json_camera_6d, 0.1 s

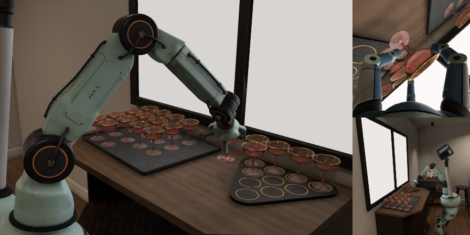R 184 88 1290, 15 49 86, 18 -87 46, 79, tips 0 -32 147, 48 27 148, -48 26 148. Base. Camera 581, 2 -96 -28
{"arm": {"position": [0.184, 0.088, 1.290], "rotation": [-0.973, -0.082, 0.216, 0.176, -0.870, 0.461], "gripper": 0.079, "thumb": [0.000, -0.032, 0.147], "index": [0.048, 0.027, 0.148], "middle": [-0.048, 0.026, 0.148]}, "base": [0.000, 0.000, 0.000]}

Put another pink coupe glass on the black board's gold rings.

{"arm": {"position": [0.213, 0.101, 1.249], "rotation": [-0.969, -0.084, 0.233, 0.186, -0.868, 0.461], "gripper": 0.064, "thumb": [0.000, -0.032, 0.147], "index": [0.044, 0.027, 0.148], "middle": [-0.043, 0.026, 0.148]}, "base": [0.000, 0.000, 0.000]}
